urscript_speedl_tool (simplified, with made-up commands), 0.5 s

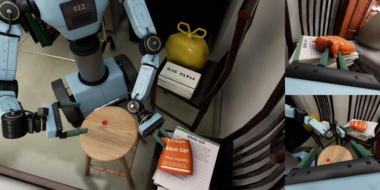R -225 678 347, 84 41 34, 39 -3 -92, 110. L 110 823 305, 64 6 -77, -77 -1 -64, 25. Camera 1387, 1 83 55, 100 -1 0

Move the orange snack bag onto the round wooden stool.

right: speedl(in_tool([0.000, 0.000, 0.000, 0.00, 0.00, 0.00]), a=5)
right: rq_move(0)
left: speedl(in_tool([0.082, 0.003, 0.003, 0.00, -0.58, 0.00]), a=5)
left: rq_move(205)
